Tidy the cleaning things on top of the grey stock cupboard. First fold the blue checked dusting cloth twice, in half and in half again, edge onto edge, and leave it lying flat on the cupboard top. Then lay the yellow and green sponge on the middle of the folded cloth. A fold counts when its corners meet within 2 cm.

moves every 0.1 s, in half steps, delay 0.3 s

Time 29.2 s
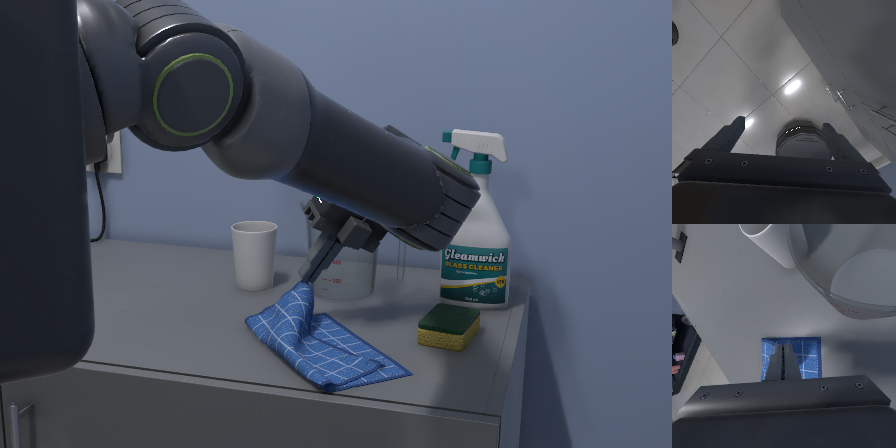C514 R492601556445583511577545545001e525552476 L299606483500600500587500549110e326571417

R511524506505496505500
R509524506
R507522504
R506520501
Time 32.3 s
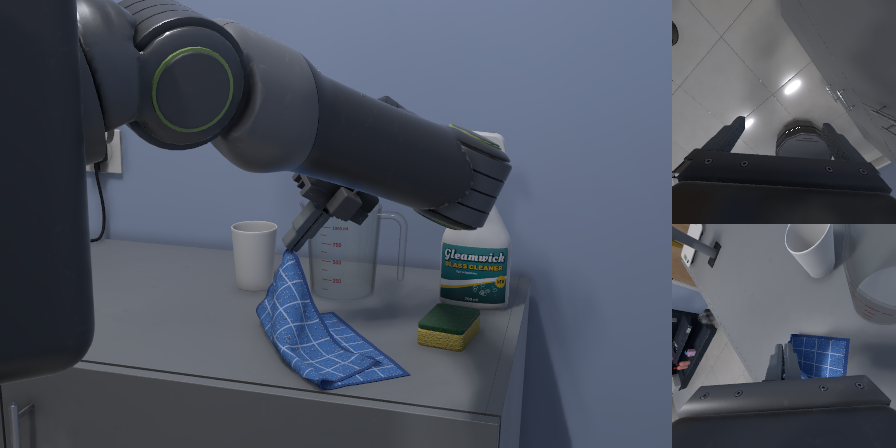C514 R487588552439579512572549549001e532546473 L299606483500600500587500549110e327571418

R525532515
R524534513
R520536512
R518536512
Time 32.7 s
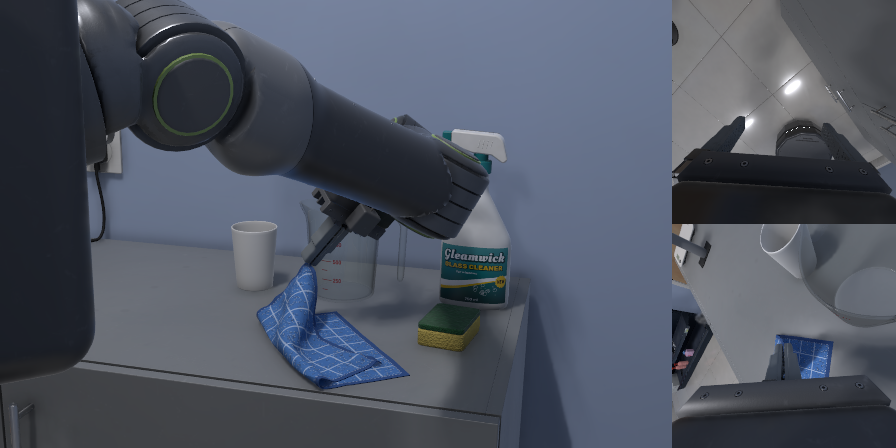C514 R493595557439578512572549549001e527549476 L299606483500600500587500549110e326571417

R516536511
R511536506
R506530501
R502516498
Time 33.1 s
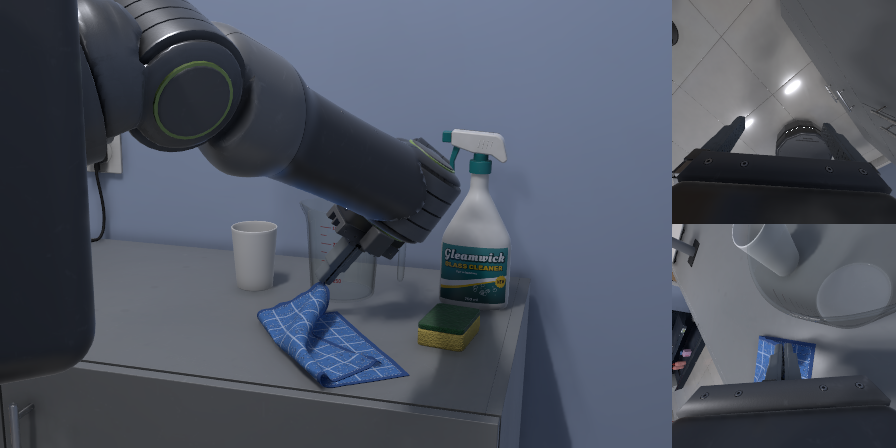C514 R498603561439578512572549549001e520551482 L299606483500600500587500549110e326571417

hold
hold
hold
hold
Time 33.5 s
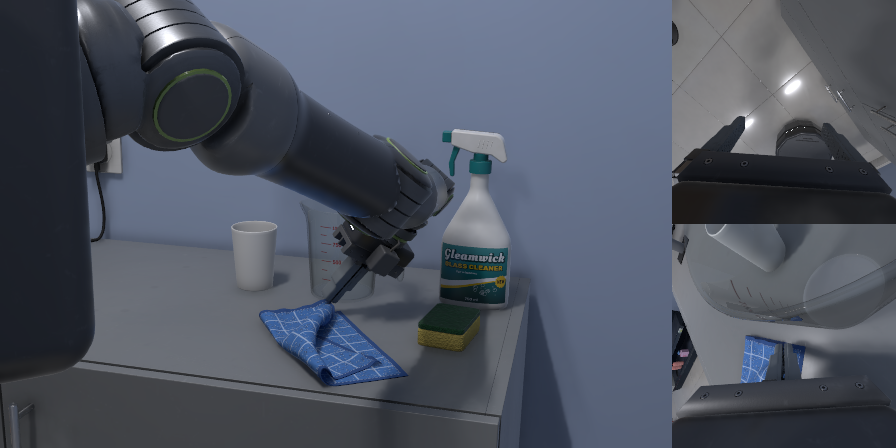C514 R500610562439578512572549549001e514551486 L299606483500600500587500549110e326571417

R499502496
R499508496
R499510496
R499508496502500500513
hold
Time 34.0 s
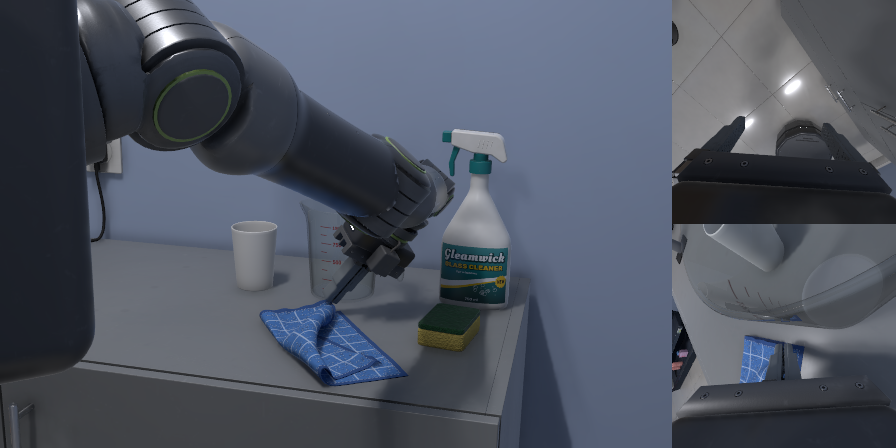C514 R500610562439579512572549549001e513551487 L299606483500600500587500549110e326571417

R499498494500500500500
R499496494
hold
hold
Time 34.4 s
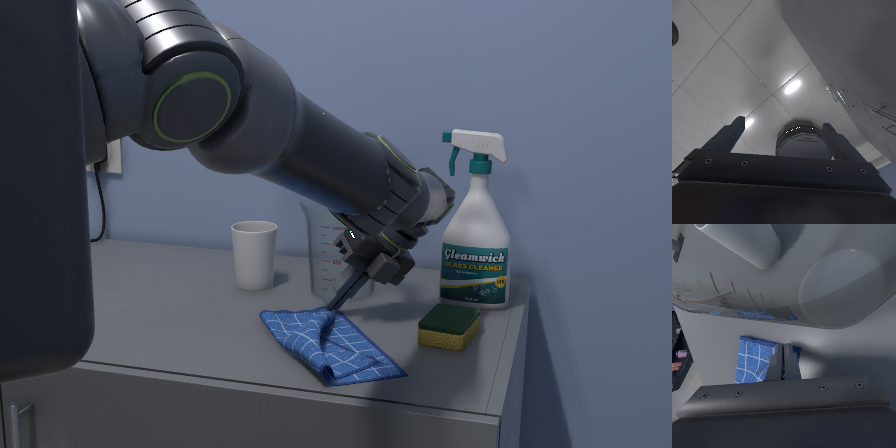C514 R500613563439578512572548550001e511551488 L299606483500600500587500549110e326571417

hold
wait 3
R498496491
hold
R497494493
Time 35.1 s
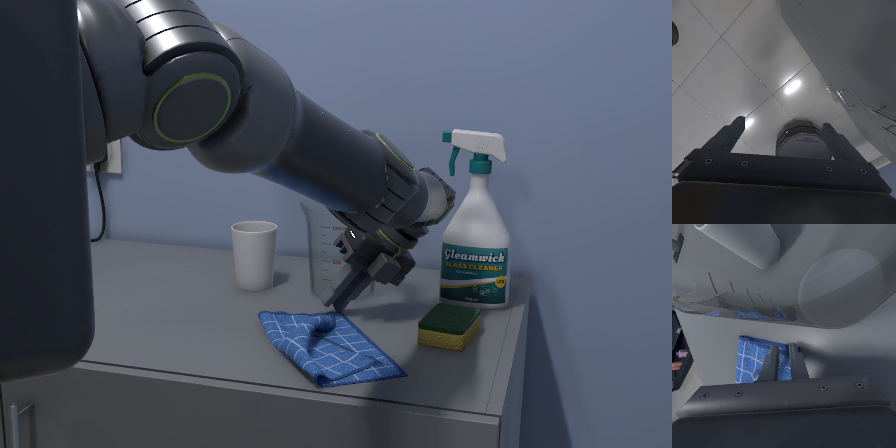C514 R500613563439578512572549549014e510550489 L299606483500600500587500549110e326571417

hold
hold
R508480491
R521460486500500498513
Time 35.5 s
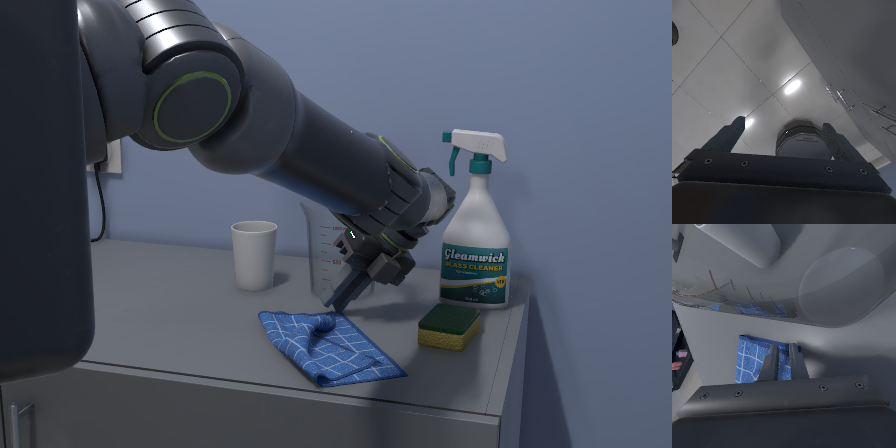C514 R500613562439578512572549549014e511551488 L299606483500600500587500549110e326571417

R530442475498498489500
R532430464494498478500
R527434446490498469500
R521448429489496463500
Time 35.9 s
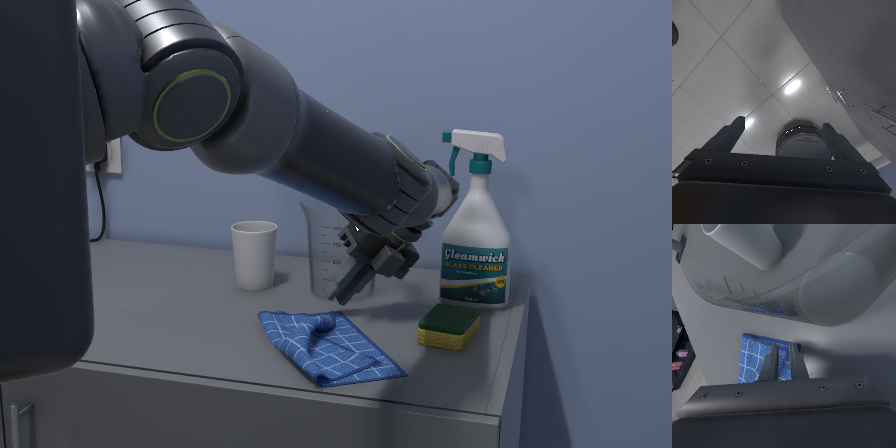C514 R502609562440579512572548549014e515550486 L299606483500600500587500549110e326571417

R515460415488494459500
R512472402485492452500
R510488394484492450500
R510504394483494454500
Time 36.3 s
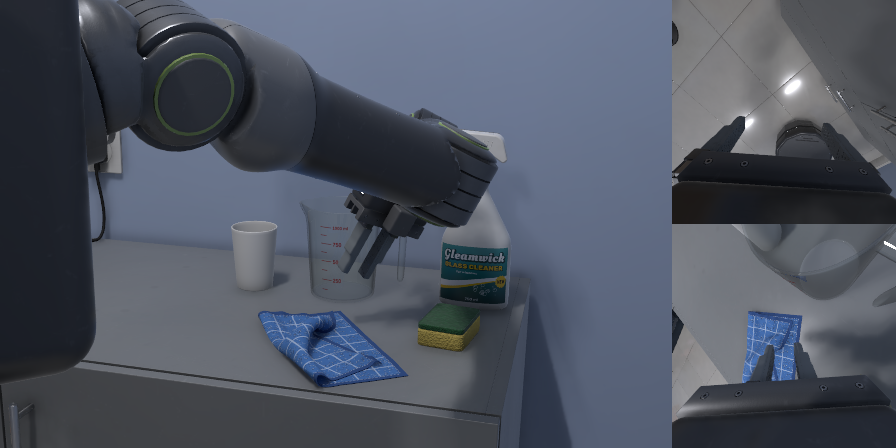C514 R509596551459591505581534548027e531544474 L299606483500600500587500549110e326571417

R511518408485494462500
R507528436491496476500
R504530462495498487500
R502516482
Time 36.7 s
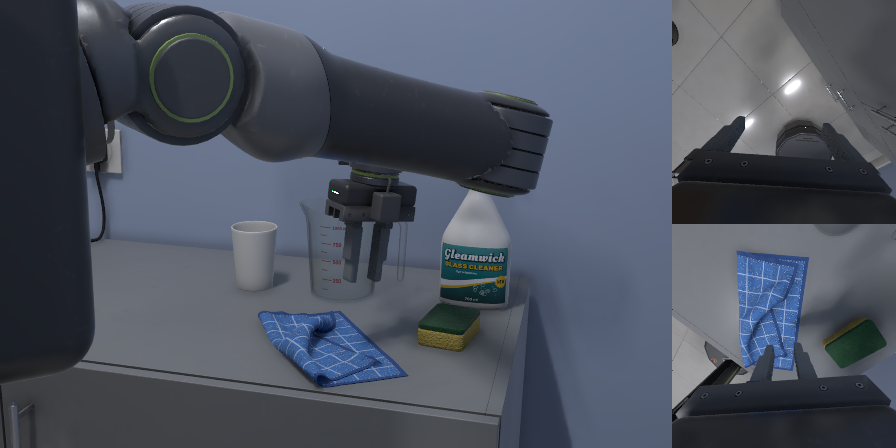C514 R511594529494600493586509550027e542535464 L299606483500600500587500549110e326571417

hold
hold
hold
hold
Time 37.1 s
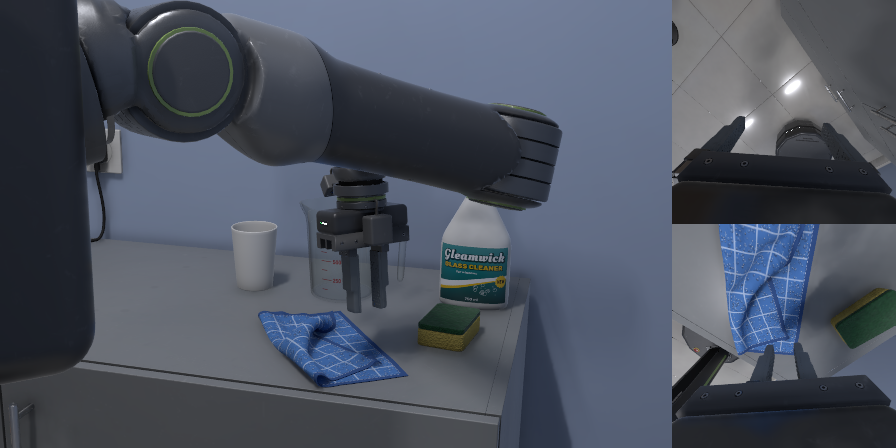C514 R513599520507599488586500551027e543538461 L299606483500600500587500549110e326571418

R500498498
R500500500
hold
R500498498
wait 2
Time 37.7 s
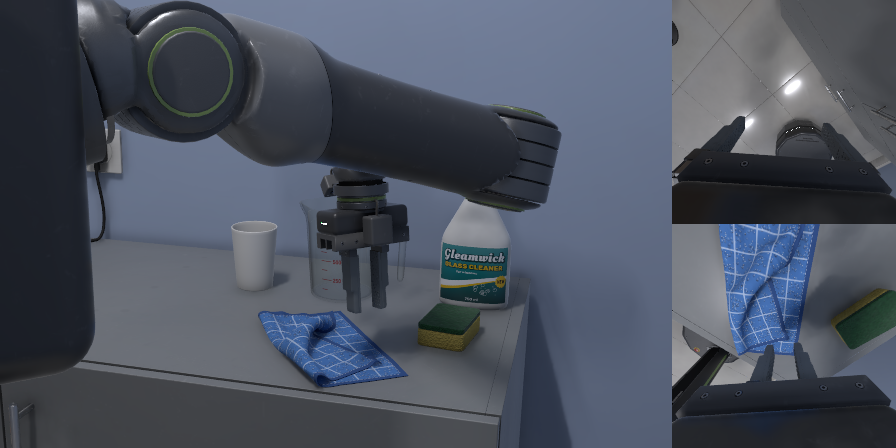C514 R512599520507599488586500551027e543539461 L299606483500600500587500549110e326571418

R504514493
R506534489
R505544487
R504546489500502498500
R504542489
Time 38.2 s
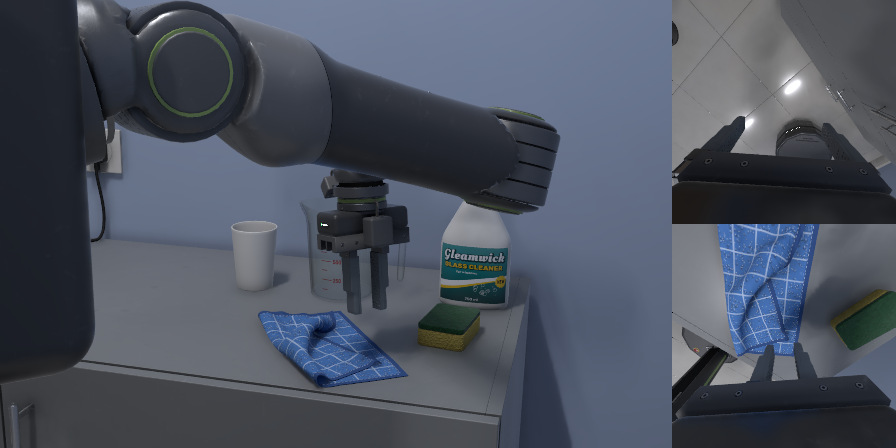C514 R513601520507599488586500552027e542540461 L299606483500600500587500549110e326571417

R502536490
R502528492
R501520494500500500494
R497508493
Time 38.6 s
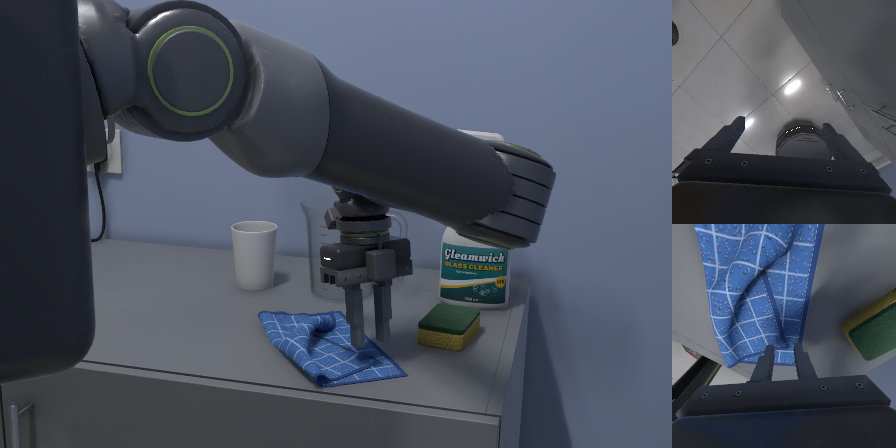C514 R514611518507599488586500551027e541548458 L299606483500600500587500549110e326571417

R495500495500500500487
R493500493
R493498494500500500492
R493498493
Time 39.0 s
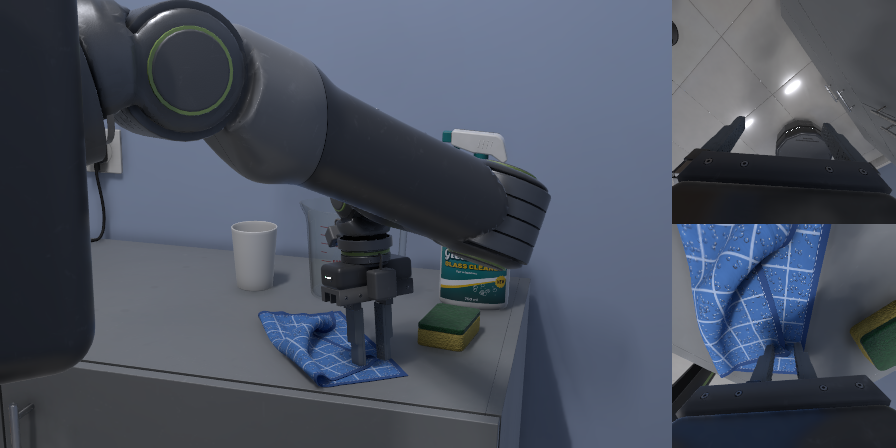C514 R514616517507599488586500551027e540552457 L299606483500600500587500549110e326571418

R493500493502500500495
R493498493
R493498494500500500500
hold
